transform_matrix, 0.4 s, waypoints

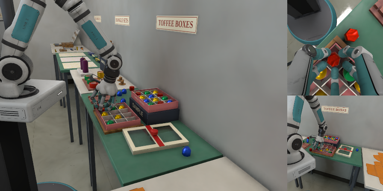R 355 189 46, -29 9 -95, 91 34 -24, 37, tips 0 -28 147, 24 -8 147, 15 20 146, -16 21 146, -26 -9 146. Base. Camera 631 -783 473, -6 94 -34, 100 8 3
matrix: -0.306 0.907 -0.288 0.355 0.935 0.344 0.090 0.189 0.181 -0.242 -0.953 0.046; gripper: 0.037; thumb: 0.000 -0.028 0.147; index: 0.024 -0.008 0.147; middle: 0.015 0.020 0.146; ring: -0.016 0.021 0.146; little: -0.026 -0.009 0.146
base: 0.000 0.000 0.000

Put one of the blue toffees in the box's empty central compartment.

matrix: -0.306 0.907 -0.288 0.355 0.935 0.344 0.090 0.189 0.181 -0.242 -0.953 0.050; gripper: 0.038; thumb: 0.000 -0.027 0.147; index: 0.026 -0.009 0.147; middle: 0.016 0.022 0.147; ring: -0.016 0.022 0.146; little: -0.026 -0.009 0.147
base: 0.001 0.001 0.000
